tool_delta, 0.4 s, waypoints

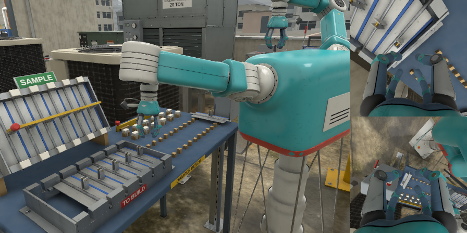R 454 92 1194, -1 100 0, -82 0 -57, 40, tips 0 -27 123, 26 0 123, 0 26 123, -26 0 123. L -105 376 865, -6 99 -11, -83 1 56, 40, tips 0 26 123, 27 0 123, 0 -27 123, -26 0 123. Base. Camera 488, 0 34 94, 100 1 0

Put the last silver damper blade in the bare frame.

R500500500500500500501t500500500i500500500m500500500r500500500 L351499481499495500499t500499500i500500500m500500500r500500500 B500500500
